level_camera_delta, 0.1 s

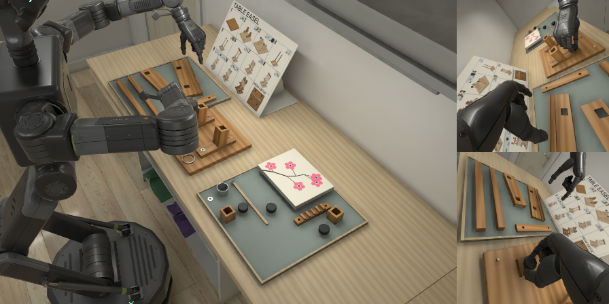R -164 962 1129, 1 100 0, 20 0 98, 15, tips 15 25 124, 15 67 125, 7 45 70, -10 41 62, -22 41 56. L -141 874 1420, 0 100 0, -72 0 69, 56, tips 15 2 124, 15 -95 125, 6 -44 74, -10 -40 66, -22 -39 60. Base. Camera 1887, 0 70 71, 100 0 0

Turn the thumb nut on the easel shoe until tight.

R499499500500500500506t501496500i500505500m500500500r500500500l500500500 L500500500500500500499t501500500i500499500m500500501r500500500l501500500 B500500500
